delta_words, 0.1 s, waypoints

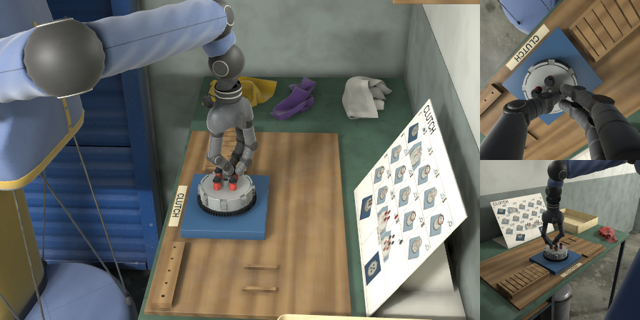R -43 878 1292, 1 100 0, 77 -1 64, 0, tips 0 -10 176, 15 9 178, -15 8 178. Base. Camera 1805, -2 56 83, 100 3 0

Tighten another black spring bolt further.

R left 1 up 1 away 1 cw 15t500509496i500492496m500492497 B500500500
